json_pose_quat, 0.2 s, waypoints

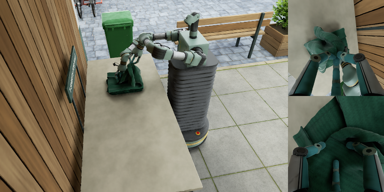R 676 -109 891, 30 16 -94, -83 -44 -34, 63, tips 0 -40 147, 34 20 147, -34 20 146. L 559 11 1126, 50 0 -87, 84 24 48, 0, tips 0 10 144, 5 -4 142, -5 -2 142. Base. Camera 678 1605 2117, -10 -75 -65, -99 16 -4
{"right": {"position": [0.676, -0.109, 0.891], "rotation": [0.147, -0.845, 0.507, -0.089], "gripper": 0.063, "thumb": [0.000, -0.040, 0.147], "index": [0.034, 0.020, 0.147], "middle": [-0.034, 0.020, 0.146]}, "left": {"position": [0.559, 0.011, 1.126], "rotation": [0.200, 0.596, 0.761, 0.160], "gripper": 0.000, "thumb": [0.000, 0.010, 0.144], "index": [0.005, -0.004, 0.142], "middle": [-0.005, -0.002, 0.142]}, "base": [0.000, 0.000, 0.000]}

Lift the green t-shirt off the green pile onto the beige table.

{"right": {"position": [0.677, -0.111, 0.891], "thumb": [0.000, -0.041, 0.147]}, "left": {"position": [0.559, 0.010, 1.126], "gripper": 0.018, "thumb": [0.000, -0.009, 0.131], "index": [-0.018, 0.010, 0.123], "middle": [0.018, 0.010, 0.123]}}
